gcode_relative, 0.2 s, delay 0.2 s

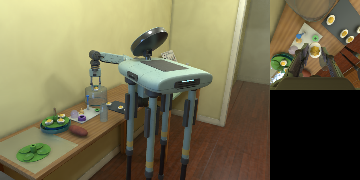R 512 224 208, -1 0 -100, -39 -92 1, 40. Base. Camera -1044 748 755, 83 -46 -33, -48 -88 3

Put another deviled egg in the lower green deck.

G91 G1 X-3.3 Y48.6 Z3.1 A-0.3 B-0.3 C6.4 S39.1
